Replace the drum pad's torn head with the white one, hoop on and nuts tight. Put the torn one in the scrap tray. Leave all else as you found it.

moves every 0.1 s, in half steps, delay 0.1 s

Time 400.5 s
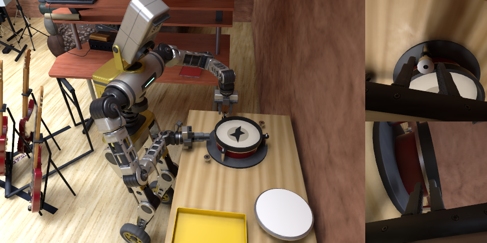C541 R526748503600500502500400500013e446735435 L547739534500600500599500490040e526701601

L500502500500588500500
L500500500501608498500
L500500500500610500500
L500500500500612500500
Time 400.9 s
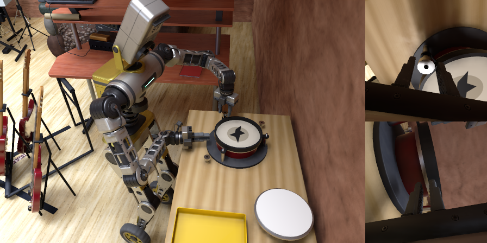C541 R526748503600500502500400500013e446735435 L547739534500600500575500434040e527699602

L499500502500612500500
L500498500500612500500
L500500500500610500500
L500500500500610500500
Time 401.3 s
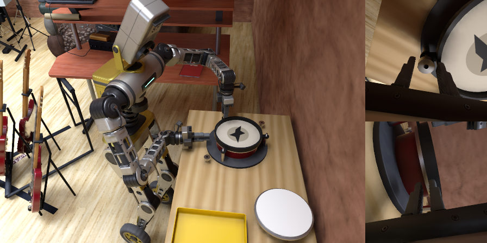C541 R526748503600500502500400500013e446735435 L547739534500600500502500400040e528697603

L500500500500612500500
L500500500500612500500
L500500500500612500500
L500500500500612500500
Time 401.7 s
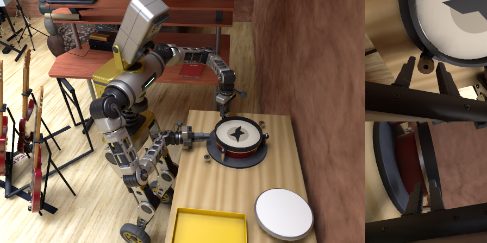C541 R526748503600500502500400500013e446735435 L547739534500600500429500430040e528694603

L500500500500610500500
L500500500500610500500
L500500500499612502500
L500500500499612502500
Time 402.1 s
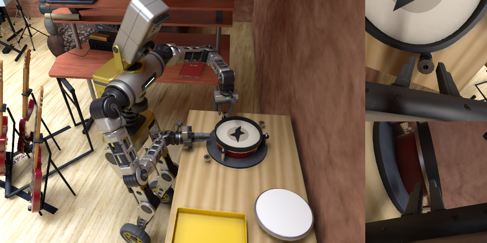C541 R526748503600500502500400500013e446735435 L547739534500600500400500504040e529692603

L500500500500612500500
L500500500500612500500
L500500500500610500500
L500500500500610500500
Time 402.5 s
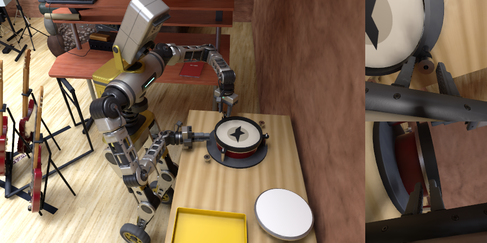C541 R526748503600500502500400500013e446735435 L547739534500600500435500576040e529691604

L500500500500612500500
L500500500500612500500
L500500500500612500500
L500500500500612500500
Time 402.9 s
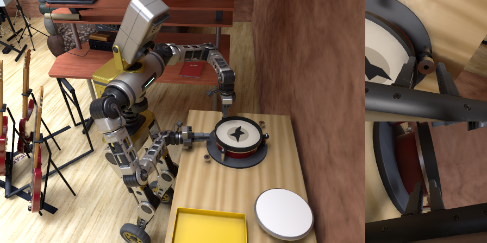C541 R526748503600500502500400500013e446735435 L547739534500600500511500599040e530689604

L500500500500610500500
L500498500500610500500
L500500500500604500478
L500500500500568500500
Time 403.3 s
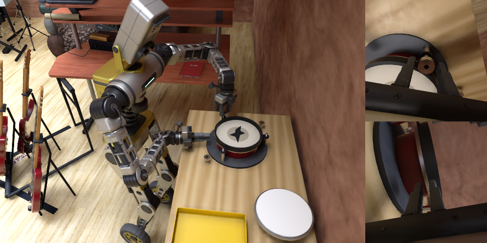C541 R526748503600500502500400500013e446735435 L547739534500600500580500560040e530688604

L500500500500528500500
L500500500500508500500
hold
hold
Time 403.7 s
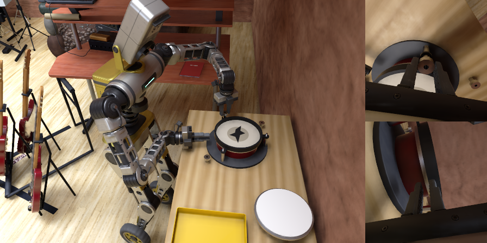C541 R526748503600500502500400500013e446735435 L547739534500600500591500541029e530688604

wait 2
L500500500500454500500
L500498500500408500500
L500498500500390500500
L500498500500388500500e500500500
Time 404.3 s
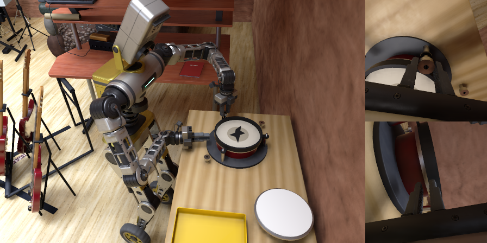C541 R526748503600500502500400500013e446735435 L547739534500600500573500568029e530688604

L500498500500388500500
L500498500500388500500
L500498500500388500500
L500498500500388500500
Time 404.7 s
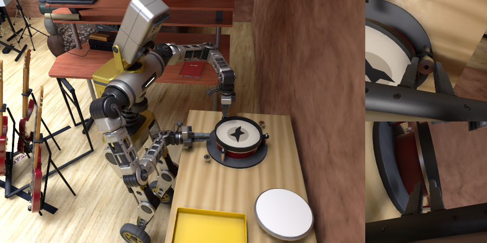C541 R526748503600500502500400500013e446735435 L547739534500600500500500600029e530689604

L500498500500388500500
L500498500500388500500
L500498500500388500500
L500498500500388500500
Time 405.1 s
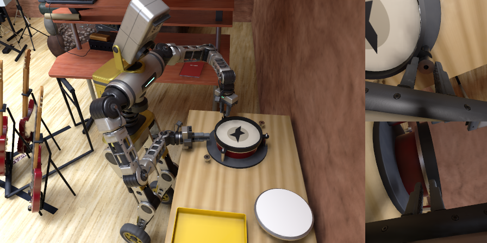C541 R526748503600500502500400500013e446735435 L547739534500600500427500568029e529691604

L500498500500388500500
L500498500500388500500
L500498500500388500500
L500498500500388500500
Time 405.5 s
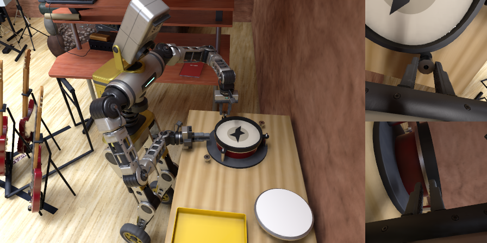C541 R526748503600500502500400500013e446735435 L547739534500600500400500493029e529693604

L500498500500388500500
L500498500500388500500
L500498500500388500500e500502500
L500498500500386500500
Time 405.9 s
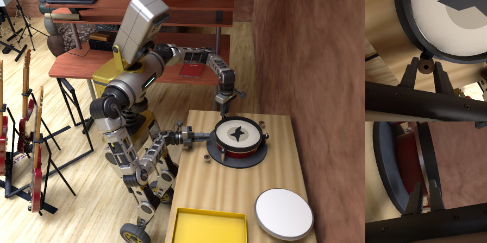C541 R526748503600500502500400500013e446735435 L547739534500600500438500422029e528695603

L500498500500388500500
L500498500500388500500
L500498500500388500500
L500498500500388500500
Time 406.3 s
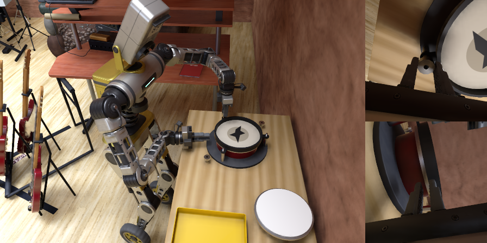C541 R526748503600500502500400500013e446735435 L547739534500600500515500401029e528696603

L500498500500388500500
L500498500500388500500
L500498500500388500500
L500498500500396500511
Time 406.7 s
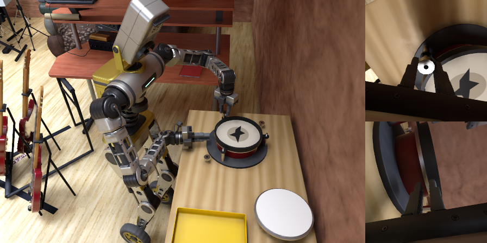C541 R526748503600500502500400500013e446735435 L547739534500600500583500444029e527699602

L500498500500434500500
L500500500500474500500
hold
L498502499500508500500
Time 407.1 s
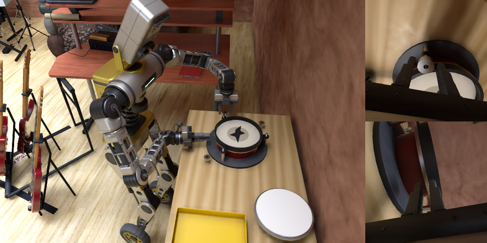C541 R526748503600500502500400500013e446735435 L547739534501600500600499491040e527701601

L498500499502546501500
L500500500500588500500
L502500501500608500500
L499500502500610500500
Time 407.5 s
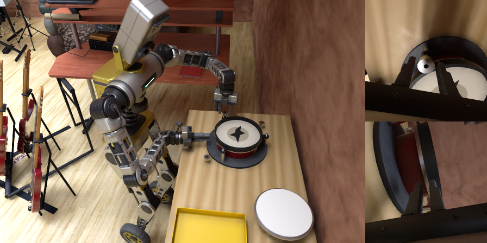C541 R526748503600500502500400500013e446735435 L547739534500600500592500460040e527700602

L500500500500610500500
L500500500500612500500
L500500500500612500500
L500500500500612500500
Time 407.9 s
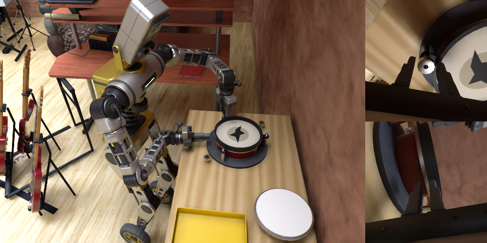C541 R526748503600500502500400500013e446735435 L547739534500600500533500406040e528697603

L500500500500612500500
L500500500500610500500
L500500500500610500500
L500500500500612500500
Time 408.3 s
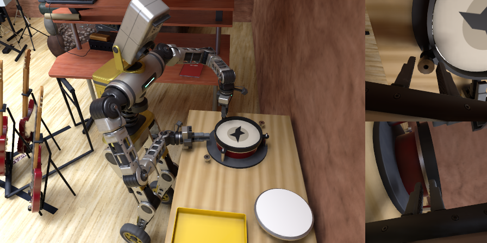C541 R526748503600500502500400500013e446735435 L547739534500600500454500411040e528695603

L500500500500612500500
L500498500500612500500
L500500500500612500500
L500500500500612500500
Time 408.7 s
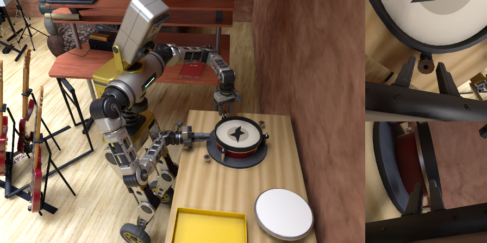C541 R526748503600500502500400500013e446735435 L547739534500600500404500473040e529693603

L500500500500610500500
L500500500500610500500
L500500500500612500500
L500500500500612500500
